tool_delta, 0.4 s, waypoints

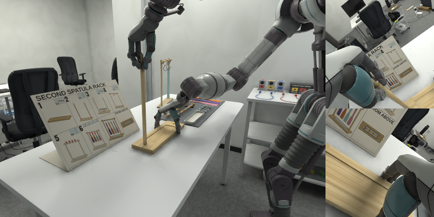R 22 399 911, -1 100 0, -87 0 49, 106, tips 21 -5 153, 29 123 156, 5 121 156. L -76 56 729, 0 100 0, 82 0 -57, 1, tips 21 -48 152, 34 -73 155, 8 -66 152. Base. Camera 420, 0 30 95, 100 1 0

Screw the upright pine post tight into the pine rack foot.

R499500505501500500485t500518502i500492502m500493501 L500498500500501556499t502488496i498511496m500501500 B500500500
